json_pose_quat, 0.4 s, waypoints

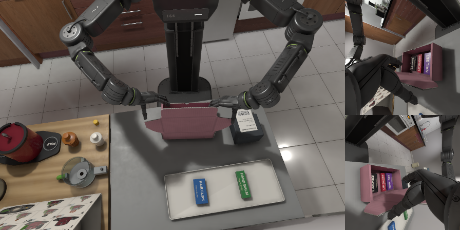R 515 -134 231, 30 26 -92, -63 77 2, 81, tips 13 -11 103, 18 89 104, 3 90 105, -11 90 102, -24 88 86. L 535 129 214, 31 -27 -91, 65 76 0, 81, tips 13 11 103, 18 -89 104, 4 -90 105, -10 -90 102, -24 -88 86. Base. Camera 936 -32 982, -47 -4 -88, 1 100 -5
{"right": {"position": [0.515, -0.134, 0.231], "rotation": [0.188, -0.327, 0.923, 0.076], "gripper": 0.081, "thumb": [0.013, -0.011, 0.103], "index": [0.018, 0.089, 0.104], "middle": [0.003, 0.090, 0.105], "ring": [-0.011, 0.090, 0.102], "little": [-0.024, 0.088, 0.086]}, "left": {"position": [0.535, 0.129, 0.214], "rotation": [0.196, 0.340, 0.917, -0.075], "gripper": 0.081, "thumb": [0.013, 0.011, 0.103], "index": [0.018, -0.089, 0.104], "middle": [0.004, -0.090, 0.105], "ring": [-0.010, -0.090, 0.102], "little": [-0.024, -0.088, 0.086]}, "base": [0.000, 0.000, 0.000]}

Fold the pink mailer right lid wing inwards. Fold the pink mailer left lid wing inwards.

{"right": {"position": [0.538, -0.129, 0.194], "rotation": [0.198, -0.338, 0.917, 0.077], "thumb": [0.013, -0.010, 0.103], "middle": [0.003, 0.089, 0.105]}, "left": {"position": [0.538, 0.126, 0.192], "rotation": [0.199, 0.342, 0.915, -0.075], "ring": [-0.010, -0.089, 0.102]}}
